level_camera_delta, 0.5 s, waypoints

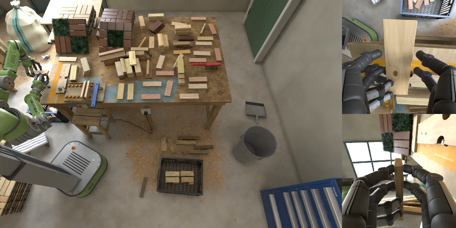R -1021 1214 960, -3 11 99, 0 99 -11, 9, tips 18 -13 146, 18 13 146, -18 13 146, -18 -13 146. L -1084 1209 983, 1 99 -11, -3 11 99, 62, tips 18 38 146, 18 -39 146, -18 -39 146, -18 39 146. Base. Camera 2091, 1 89 45, 100 -2 0

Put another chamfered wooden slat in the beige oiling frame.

R543489478482503505491t500527486i500465478m500463477r500536478 L500469520500500500501m500499500r500500500 B500500500
